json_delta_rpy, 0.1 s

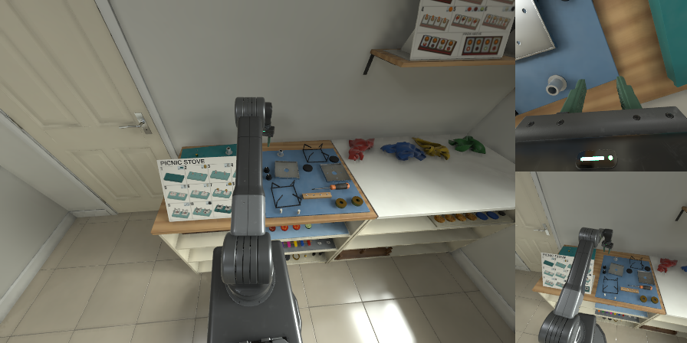R 773 -143 106, 0 1 -100, 34 94 1, 46. Base. Head -6 46. Camera -86 -9 759, 69 -7 -72, -11 -99 0

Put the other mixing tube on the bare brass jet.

{"arm": {"position": {"x": -0.4, "y": -22.7, "z": -1.7}, "rotation": {"roll": 0.3, "pitch": 0.0, "yaw": 0.7}}}
